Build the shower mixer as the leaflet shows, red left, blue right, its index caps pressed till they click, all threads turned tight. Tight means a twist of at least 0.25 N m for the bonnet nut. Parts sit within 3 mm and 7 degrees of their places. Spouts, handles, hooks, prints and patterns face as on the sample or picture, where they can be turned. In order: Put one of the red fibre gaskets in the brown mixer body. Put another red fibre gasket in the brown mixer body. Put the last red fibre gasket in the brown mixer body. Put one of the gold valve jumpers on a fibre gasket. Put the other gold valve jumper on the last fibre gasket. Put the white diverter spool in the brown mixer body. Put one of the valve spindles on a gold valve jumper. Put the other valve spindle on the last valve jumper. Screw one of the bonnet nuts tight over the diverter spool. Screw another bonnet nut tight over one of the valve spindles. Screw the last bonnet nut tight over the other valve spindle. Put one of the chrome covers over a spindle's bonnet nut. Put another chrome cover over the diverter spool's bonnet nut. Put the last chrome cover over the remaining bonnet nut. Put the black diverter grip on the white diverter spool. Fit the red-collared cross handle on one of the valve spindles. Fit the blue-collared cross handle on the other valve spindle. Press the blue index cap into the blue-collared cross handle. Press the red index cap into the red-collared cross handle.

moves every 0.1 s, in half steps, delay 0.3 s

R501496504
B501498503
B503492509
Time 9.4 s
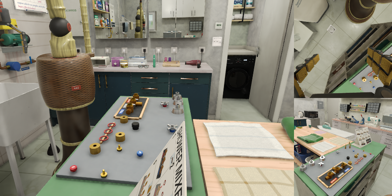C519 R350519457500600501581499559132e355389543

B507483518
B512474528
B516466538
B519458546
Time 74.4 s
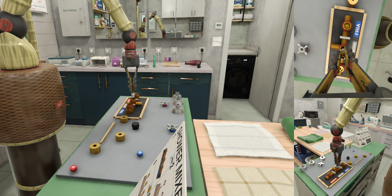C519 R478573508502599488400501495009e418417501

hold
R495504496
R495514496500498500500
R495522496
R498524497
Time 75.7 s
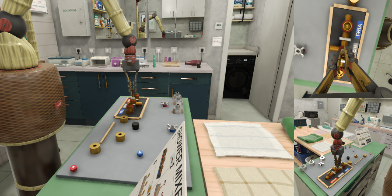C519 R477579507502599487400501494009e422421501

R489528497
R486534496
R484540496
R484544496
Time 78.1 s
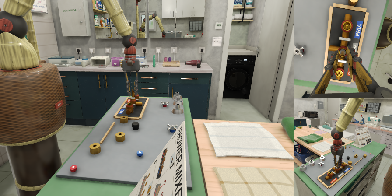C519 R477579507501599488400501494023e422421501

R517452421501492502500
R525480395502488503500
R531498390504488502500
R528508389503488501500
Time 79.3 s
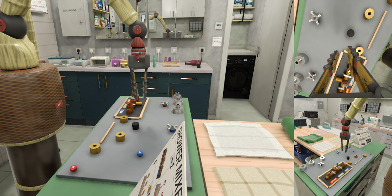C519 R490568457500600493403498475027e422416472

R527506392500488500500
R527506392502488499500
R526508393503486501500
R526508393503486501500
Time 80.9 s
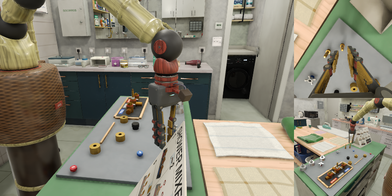C519 R512578379500600500416500445027e433453426

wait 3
R499496505
hold
R497494506
hold
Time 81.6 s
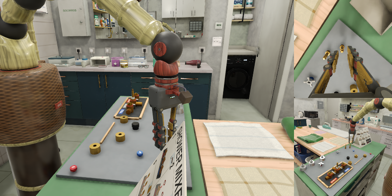C519 R512579378500600500416500445027e434455426

hold
R499506503
R499516503
R499530503
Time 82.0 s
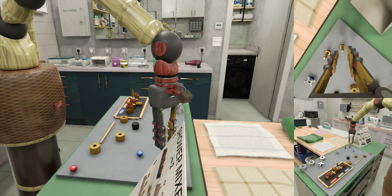C519 R512579379500600500416500445027e434454426

R499536503
R499542503
R500538504500500500480
R499526503
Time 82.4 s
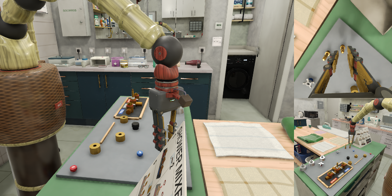C519 R512582379500600500416500445027e434457426

R498514504
R498502501
hold
hold
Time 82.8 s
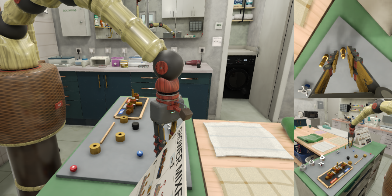C519 R512591379499600500416500445027e436463425

R498496504
hold
hold
R496484505500500500497
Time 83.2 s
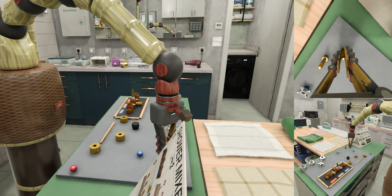C519 R512592379500600500416500445010e436464425

R494470513500500500497
R487456538499502498497
R476454567500504500500
R466462593500506500500
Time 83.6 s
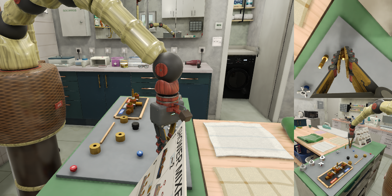C519 R512592379500600500416500445009e436463425

R461474608500508500500
R459482614501508502500
R460482611501508502500
R462482610501508502500
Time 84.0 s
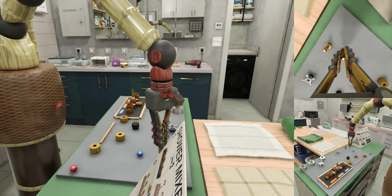C519 R508584391501600500415500448009e434449432

R460482611503508501500
R458482612503508501500
R458482612503508501500
R461482613501508502500
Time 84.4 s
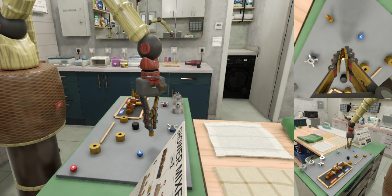C519 R500581413500600499412500453009e431436444

R461482613501508502500
R460482611500506500500
R459482609502506499500
R459482609503508501500
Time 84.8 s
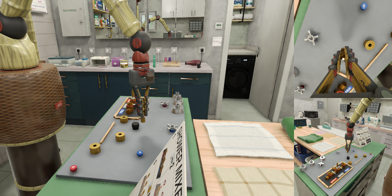C519 R492578436500600500409500458009e427427456

R459482609503508501500
R461482608503508501500
R462484603503508501500
R468490588501506502500
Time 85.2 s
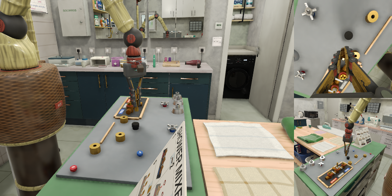C519 R484575459501600499407500463009e423419469

R475496568501504502500
R483506542503504501500
R490510519
R496506505
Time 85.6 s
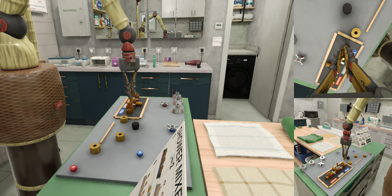C519 R477572480500600499405500468009e419414481

hold
hold
hold
hold
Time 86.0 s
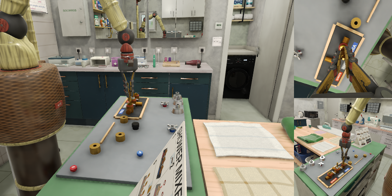C519 R475574486500600500405500470009e419415484

hold
R497498495
hold
hold
hold
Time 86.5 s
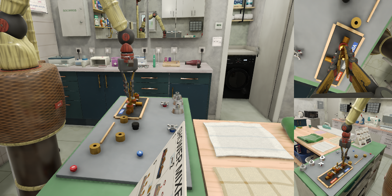C519 R475574487500600500405500469009e419415484

R497502499
R497510499500502500500
R496518498
R498520497
R499518498
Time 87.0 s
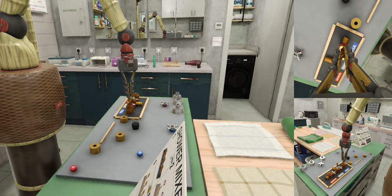C519 R475574486500600500405500469009e419415484

R499512498
hold
hold
R496500498500500500514
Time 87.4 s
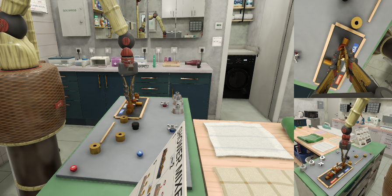C519 R475579486500600500405500470009e422418484

hold
R496498498
hold
hold
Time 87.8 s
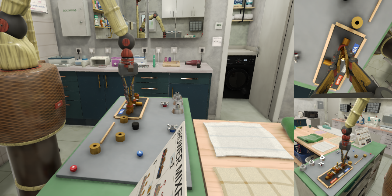C519 R475580486500600500405500470009e422419484

R497496499
hold
hold
hold
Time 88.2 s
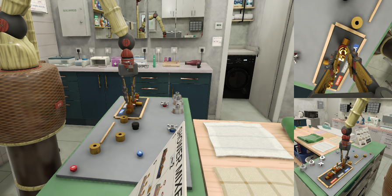C519 R475580486500600500404500470023e422419484

R497484499
R498466497
R500436493
R504420484500498500504
R520432451500494500500
R537464416500492500500
